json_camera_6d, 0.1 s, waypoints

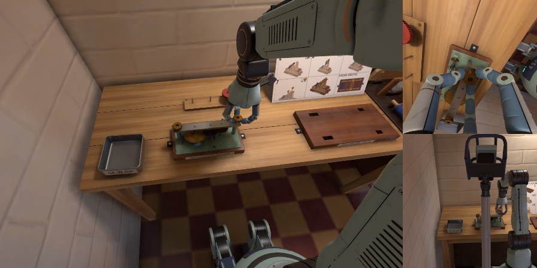R 116 -53 581, -1 55 83, -3 83 -55, 22, tips 0 -19 147, 18 9 146, -15 10 146. Base. Camera 575, 0 -56 -83
{"arm": {"position": [0.116, -0.053, 0.581], "rotation": [0.999, 0.030, -0.011, -0.031, 0.834, -0.551], "gripper": 0.022, "thumb": [0.000, -0.019, 0.147], "index": [0.018, 0.009, 0.146], "middle": [-0.015, 0.010, 0.146]}, "base": [0.000, 0.000, 0.000]}

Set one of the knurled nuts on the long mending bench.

{"arm": {"position": [0.139, -0.072, 0.579], "rotation": [0.965, 0.223, -0.140, -0.263, 0.805, -0.532], "gripper": 0.007, "thumb": [0.000, -0.004, 0.141], "index": [0.003, 0.000, 0.138], "middle": [-0.002, 0.000, 0.138]}, "base": [0.000, 0.000, 0.000]}
